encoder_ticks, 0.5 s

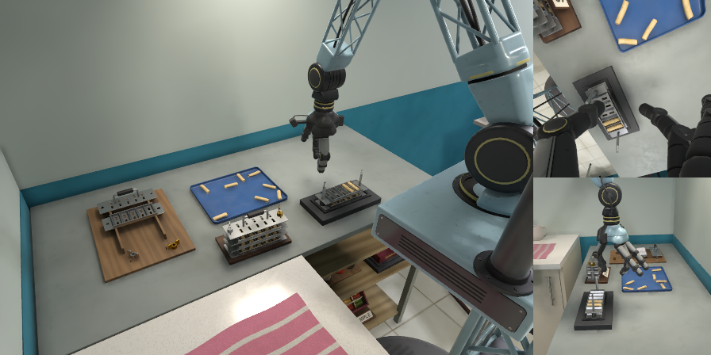R joints -7 30 -7 126 8 25 25, 571 8 976, -1 0 -100, 85 -52 -1, 57, tips 0 -41 176, 30 125 157, 0 39 178, -30 124 157. Torso joints 608. Base. Camera -162 745 1590, 67 -49 -56, -58 -82 1
1965,2394,1964,3482,2145,2327,2327,57,0,-41,176,30,125,157,0,39,178,-30,124,157,608,0,0,2048

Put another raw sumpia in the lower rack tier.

1815,2513,1883,3325,2263,2382,2651,58,0,-42,176,30,125,157,0,40,178,-30,124,157,608,0,0,2048
